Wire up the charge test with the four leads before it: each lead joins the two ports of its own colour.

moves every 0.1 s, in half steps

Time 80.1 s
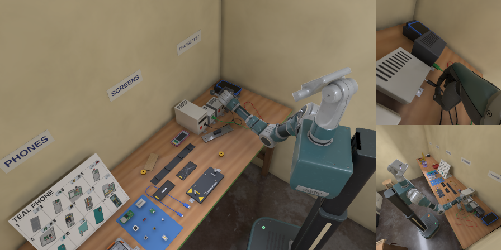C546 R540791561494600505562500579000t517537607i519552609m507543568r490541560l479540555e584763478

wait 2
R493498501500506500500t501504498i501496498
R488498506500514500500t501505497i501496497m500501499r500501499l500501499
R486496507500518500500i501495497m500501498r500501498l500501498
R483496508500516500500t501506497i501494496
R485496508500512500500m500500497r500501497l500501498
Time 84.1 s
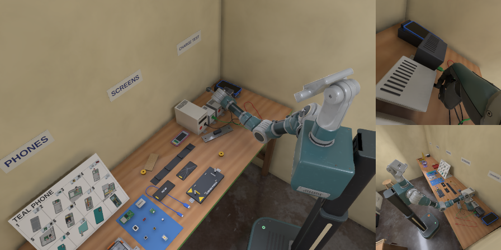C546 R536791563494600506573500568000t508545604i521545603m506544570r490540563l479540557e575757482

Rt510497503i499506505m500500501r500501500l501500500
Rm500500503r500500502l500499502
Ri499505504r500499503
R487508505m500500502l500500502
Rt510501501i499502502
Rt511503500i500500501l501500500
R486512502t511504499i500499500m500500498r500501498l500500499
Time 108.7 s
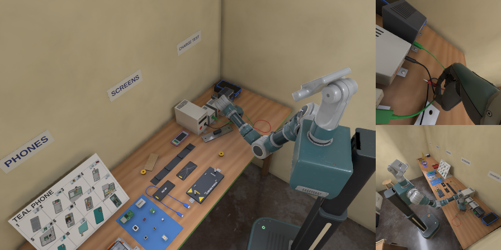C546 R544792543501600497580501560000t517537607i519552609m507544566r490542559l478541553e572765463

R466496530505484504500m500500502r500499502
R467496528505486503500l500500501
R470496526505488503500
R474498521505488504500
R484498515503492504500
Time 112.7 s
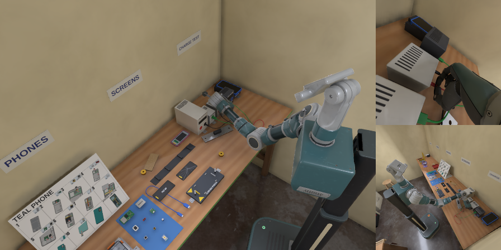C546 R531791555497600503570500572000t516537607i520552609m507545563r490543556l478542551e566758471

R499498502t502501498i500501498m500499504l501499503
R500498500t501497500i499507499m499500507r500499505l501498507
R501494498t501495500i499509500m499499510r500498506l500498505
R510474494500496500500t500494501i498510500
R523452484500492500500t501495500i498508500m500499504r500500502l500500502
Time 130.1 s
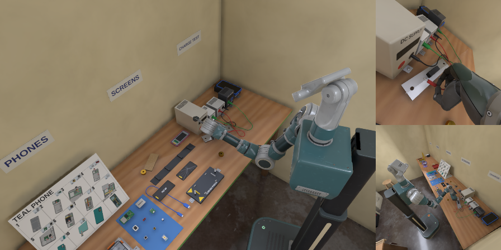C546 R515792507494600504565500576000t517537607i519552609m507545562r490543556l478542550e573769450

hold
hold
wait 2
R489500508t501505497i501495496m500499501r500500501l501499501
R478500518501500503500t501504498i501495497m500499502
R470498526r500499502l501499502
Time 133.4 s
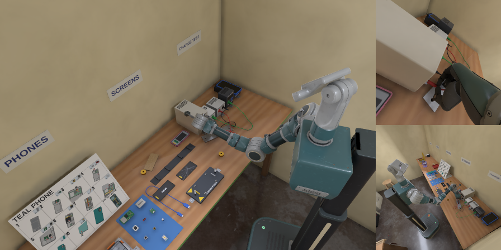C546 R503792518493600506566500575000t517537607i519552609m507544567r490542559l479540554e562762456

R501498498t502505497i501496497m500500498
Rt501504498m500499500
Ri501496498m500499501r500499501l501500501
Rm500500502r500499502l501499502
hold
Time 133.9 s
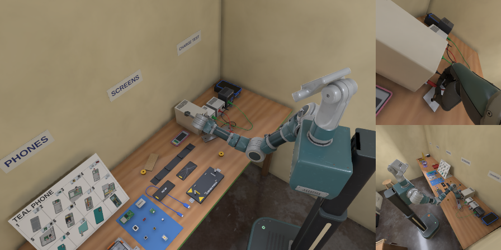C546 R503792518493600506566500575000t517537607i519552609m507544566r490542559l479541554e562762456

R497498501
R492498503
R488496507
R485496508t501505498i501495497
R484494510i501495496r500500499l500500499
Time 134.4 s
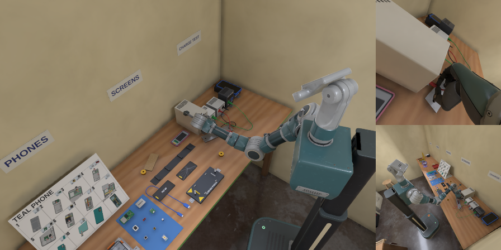C546 R502792519493600506566500575000t517537607i519552609m507544567r490542560l479540555e561760457

R482496509t501505497i501494496m500500499r500500498l500501499
R479494512t501506497i501493495m500500498r500501498l500501498
R477494516m500500497r500501498
R477494516r500501498l500501498
R477494516m500501498
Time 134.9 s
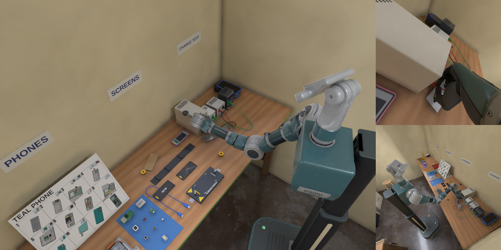C546 R501792519494600506566500575000t516538607i519553610m507544564r490543558l478541552e559759458

Rr500501498
hold
hold
hold
R472494518t502507496i502490493r499500501
R469492519t503514491i504484488m500499501r500499502l501499501
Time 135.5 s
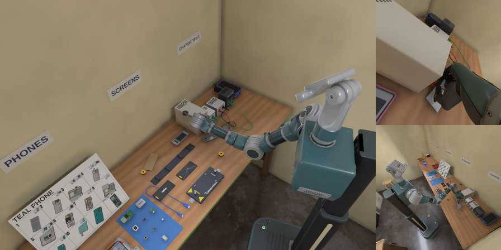C546 R501792519494600505567500575000t517539606i520555610m507545563r490543556l478542551e559759458

R468492520t504520486i505477482r500499501
Rt504521485i505476480
Rm500500499r500501499l500501499
Rm500501499
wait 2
R491498509t502511493i503486491
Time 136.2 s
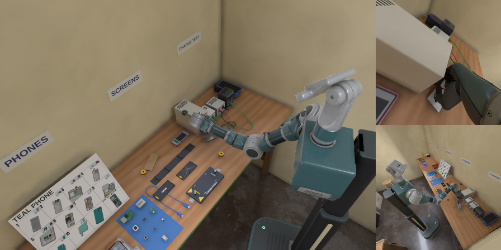C546 R500791519494600506566500575000t516540606i519554610m507545563r490543556l478542551e558758459

R503502504t500499500i500499500
R506502501i500501500
R506498496t500498500i500502500
R516482485t500498500i500503501
R530462474t500497500i499504500
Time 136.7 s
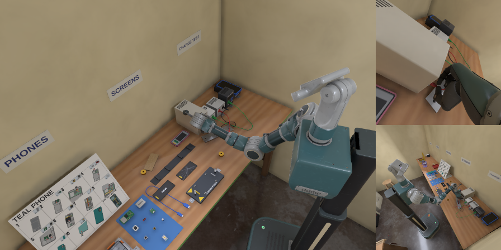C546 R502790518492599507566500575000t516537606i519556610m507545563r490543556l478542551e560761457

R546440460t500494501i499508499m500499504r500498503l501498502
R555424451t501499500i500502499m500498507r500499504l500499503e515516463
R561416447t501495500i500505499m500498508r500498506l501498506e493510426
R561416447t500492500i499507499m499500506l500499504e477498405
R554422452t500492500m499500504r499500503e470488413
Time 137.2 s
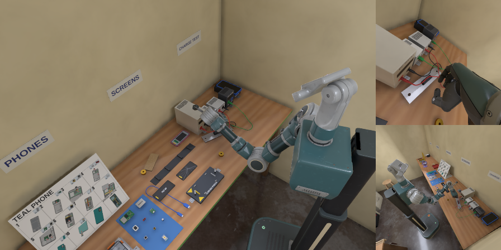C546 R516770506491599506565501576011t517529606i518565608m506543572r490541563l479540557e562764443

R545430462r500500502l500500502e472482433
R531446477r500500502e474482457
R518460486l500500502e478482476
R506474492r500499501e483486490
R504484495r500499501e489492495
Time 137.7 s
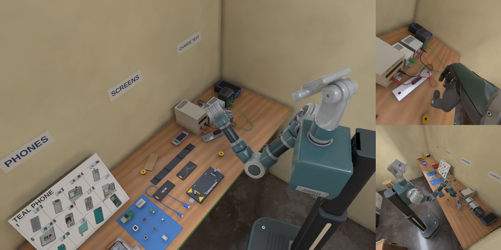C546 R521759502492599506565500576015t517526606i517568608m506543574r490541565l478539559e557760432

R502492496501500498500
Rr500500501
hold
hold
B503502500
B513509500
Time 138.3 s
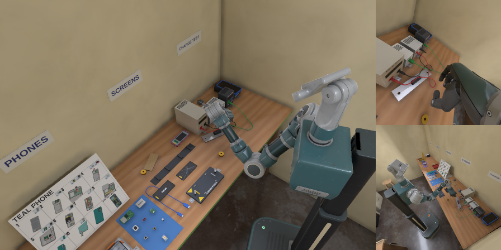C546 R521758502493600506565500576015t517526606i517568608m506543574r490540566l478539559e556760432

B526519500
B537527500
B542531500
B539529500
B530522500
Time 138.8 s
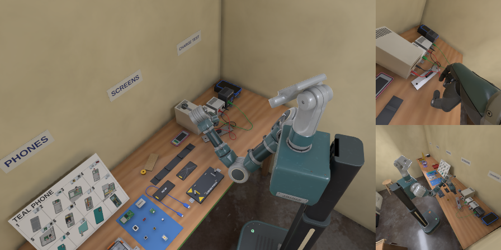C546 R500759496493600507565499576015t517526606i517568608m506543574r490540566l478539559e535760426

R511496501 B516511500
hold
hold
hold
hold
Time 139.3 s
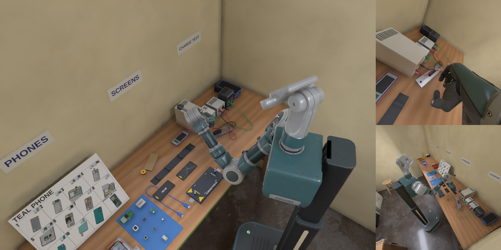C546 R497758495493600506566500575015t517526606i517568608m506543574r490540566l478539559e531760425

hold
hold
hold
hold
hold
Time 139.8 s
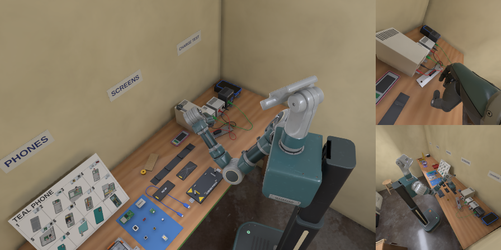C546 R496758495493600506565500576015t517526606i517568608m506543574r490540566l478539559e531760425

hold
Rt501497505i500504507m500500506
Rt501487514i499516515m499505523
Rt501473517i501530516m499527544
Rt498468511i504531508m500552544
Rt499476503i504518501m501558526
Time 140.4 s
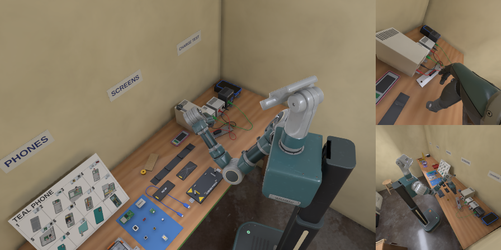C546 R496758495493600506565500576067t518500624i518599625m505567618r490540566l478539559e531760425

Rt498489499i503507499m501535506
Rt498495499i504502500m501517500
Rm501506500
hold
hold
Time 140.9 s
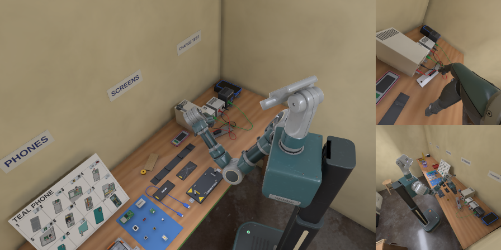C546 R496758495493600506565500576096t515488623i524606624m507606626r490540566l478539559e531760425

R501498498500488500500t500503501i500494501m500497500e511508510
R501498498500476500500t500509501i500488501m500491499e523518517
R498498495500462500500t500514502i500486501m500488500e535526525
R493498488500454500500t500513501i500495500m500488500e542528529
R480498473500448500500t500504500i500496500m500495500e541524526
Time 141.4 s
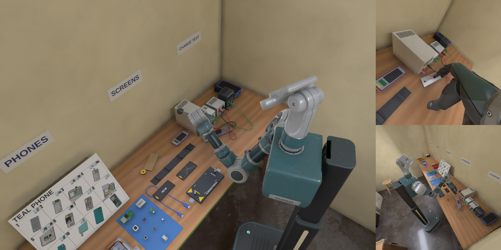C546 R495758494492600504541500591076t515502625i524592626m507593625r490540566l478539559e537764430

R469500459500446500500t500502500m500495500e536520522
R456502444500446500500t500503500m500498500e532516517
R449504434500446500500t501518500i500492500m500491499r500500498l501500498e526514519
R442504426500446500500t500500499i500499500m500499500r499500500l501500500e521510526
R438508420500446500500t500497499i500501500r500500501e517506535
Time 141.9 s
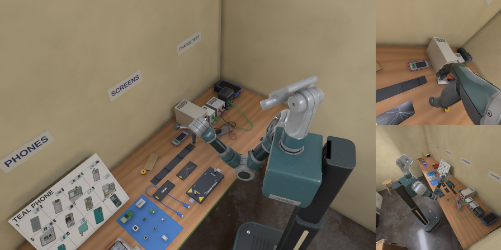C546 R482759478492600500494499600063t515509625i524587626m507587625r490540565l479539559e545768435

R433510413500446500500i500504500r500500501e511500543
R429514407500446500500e502496532
R425516402499448502500e491494518
R424520400497450501500e483490512
R424522400497454501500e477490502
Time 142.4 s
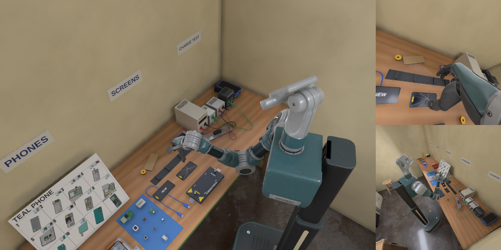C546 R464764454494600497450500587070t515504624i524590626m507590625r490540566l479539559e545768442

R425524402499456502500e473484510
R425530402499460502500e470484503
R426536405499464502500e466478511
R428542404499470502500e463478507
R434550411499476502500e463476504
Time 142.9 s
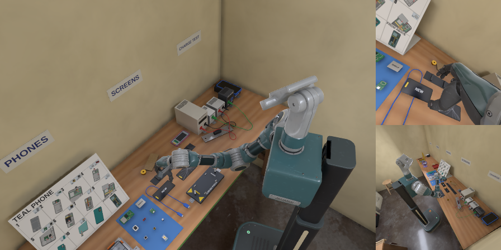C546 R445774430496600495425500567070t515504624i524590626m507590625r490540566l479539559e537763444

R444558422499484502500e466478502
R455562441499492502500e472480502
R472552465e481486507
R486538482e490490513
R494524493e497494512
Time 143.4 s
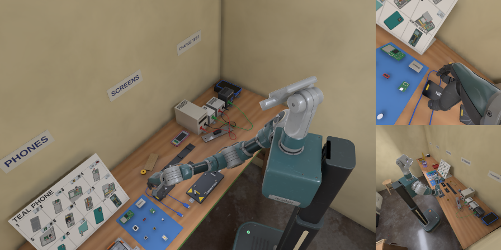C546 R437788420496600495422500562070t515504624i524590626m507590625r490540566l479539559e531759445

R497514496499500502500
R497506496
hold
R501500498
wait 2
R501498498
hold
R504504502
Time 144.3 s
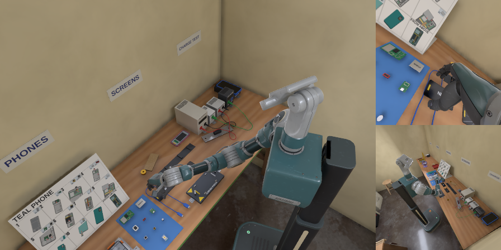C546 R437789420496600494422500562070t515504624i524590626m507590625r490540566l479539559e531759445

R506510505
R508518506
R506522505
R507526503
R505528503
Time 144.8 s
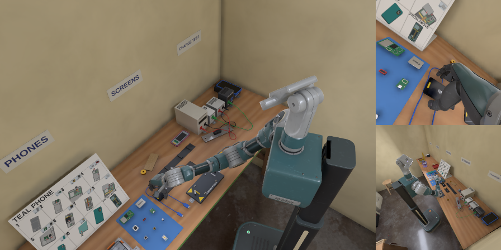C546 R438793421496600494422500562070t515504624i524590626m507590625r490540566l479539559e533760446

R502524501
R500518500
R501508498
hold
hold
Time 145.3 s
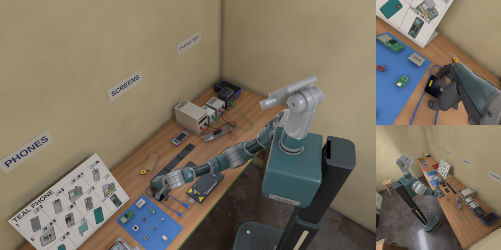C546 R438798421496600494422500562070t515504624i524590626m507590625r490540566l479539559e534761446

Rt500507500i500496500m500495500
hold
Rt500507500i500496500m500495500
Rt500505500i500496500m500495500
Rt500504500i500496500m500495500
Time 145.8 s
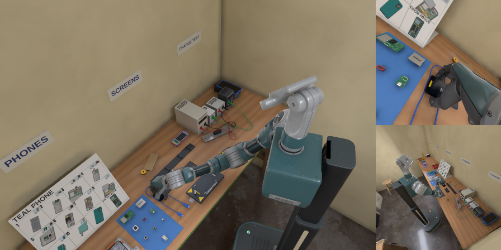C546 R438798421496600494422500562056t515513624i524584626m507583625r490540566l479539559e534761446

Rt500504500i500496500m500495500
Rt500504500i500495500m500498500
Rt500499500i500495500m500501500
Ri500495500m500501500
Rt500499500i500499500m500499500
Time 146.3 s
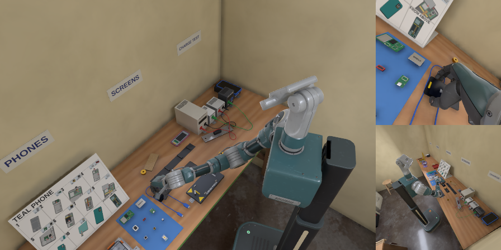C546 R438798422496600494422500562052t515513624i524578626m507582626r490540566l479539559e534761446

Rt500505500i500498500m500497500r500500499
Rt500509499i500498499m500495499r500500497l500500498
hold
Rt500507499i500496499m500496499r500500497l500500497
Ri500497500r500500497
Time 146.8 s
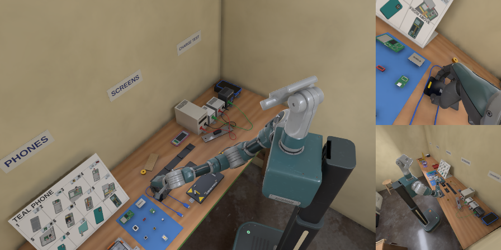C546 R438797422495600494422500562042t515520623i524575625m507578625r490540563l479540557e534761446

Rt500504500i500497500m500496500l500501498
Rr500501498l500501498
Rt500502500i500500501m500498500r500501499l500500499
R504500497t500495501i500506501m500504500r500500502l500500501
R504498497t500488501i500513500m500509500
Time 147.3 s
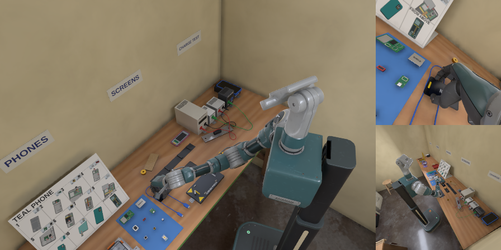C546 R439797421495600494422500562044t515519624i524577626m507578625r490540562l478540555e534761446

Rt500485501i500514500m500511501l500500502
R501502498t500487500m500508500r500500502
R501504498t500493500r500500502l500500502
R501506498t500498500r500500502
R501506498r500500502
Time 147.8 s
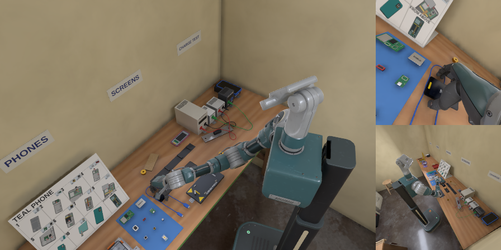C546 R438798421495600494422500562069t515504625i524589626m507588625r490540565l478540558e535761446

R501506498t500501500l501500501
R501498498
Rl500499501
Rm499501501l500499501
hold
hold
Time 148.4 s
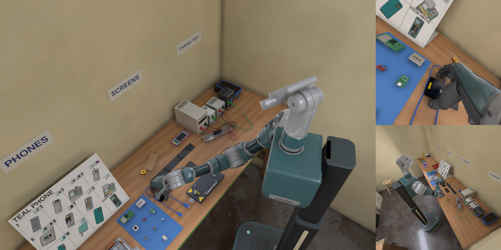C546 R438798421495600494422500562069t515505625i524589626m506589626r490540566l478539559e535761446

hold
R502500496
R500500496
R499500493m501500500
R497502492
R497504492m501499500
R498504495
